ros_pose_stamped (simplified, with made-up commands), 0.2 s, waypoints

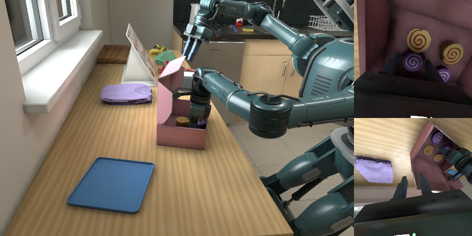R 556 -160 240, 34 25 -91, -60 80 0, 30. L 524 48 23, 17 -3 -99, -5 -100 2, 66. Base. Camera 521 907 488, 6 -90 -43, -100 -8 4
right_pose: {position: {x: 0.5557, y: -0.1604, z: 0.2395}, orientation: {x: -0.308, y: 0.927, z: 0.067, w: 0.206}}
right_gripper: {position: 0.0300}
left_pose: {position: {x: 0.5238, y: 0.0483, z: 0.0229}, orientation: {x: 0.996, y: -0.024, z: 0.084, w: 0.011}}
left_gripper: {position: 0.0663}
base: {forward: 0.0000, left: 0.0000, turn_left: 0.000}

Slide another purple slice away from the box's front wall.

right_pose: {position: {x: 0.5560, y: -0.1601, z: 0.2394}, orientation: {x: -0.305, y: 0.928, z: 0.066, w: 0.203}}
left_pose: {position: {x: 0.5218, y: 0.0483, z: 0.0399}, orientation: {x: 0.996, y: -0.026, z: 0.085, w: 0.013}}
base: {forward: 0.0002, left: -0.0003, turn_left: 0.000}
